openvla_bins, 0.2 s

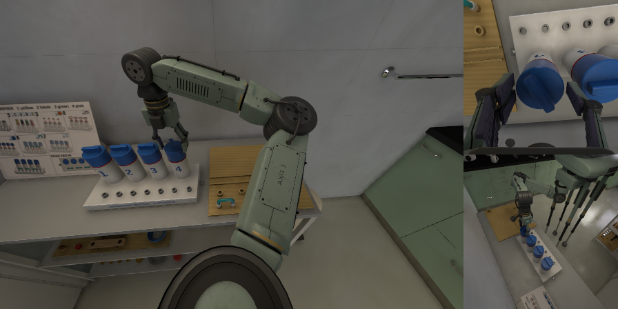R -204 -33 536, 0 71 71, -100 -1 2, 73. Base. Head -5 45. Camera 547, 0 -71 -71

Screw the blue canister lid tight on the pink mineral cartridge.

128 128 128 128 72 72 156 128 128 128 128 128
